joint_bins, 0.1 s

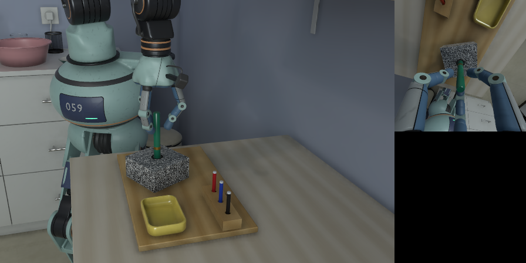R joints -41 32 100 -7 43 117, 371 333 140, -1 -1 -100, 33 -95 1, 30, tips 0 -23 146, 20 12 147, -20 12 146. Torso joints 280. Base. Camera 1126 563 446, -91 -17 -38, -19 98 2

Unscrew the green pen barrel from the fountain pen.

128 130 129 128 125 140 54 128 128 128 128 128 128 128 128 128 128 128 128 128
